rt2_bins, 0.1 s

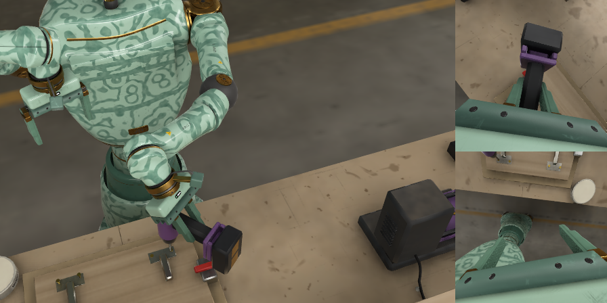R 393 -179 1176, 0 0 -100, 34 -94 0, 110. L 651 33 1025, 37 32 -87, 65 -76 0, 31. Camera 1294 -96 1966, -65 21 -73, 33 94 -2

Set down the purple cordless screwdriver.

0 128 128 128 128 128 128 0 128 128 131 128 128 128 255
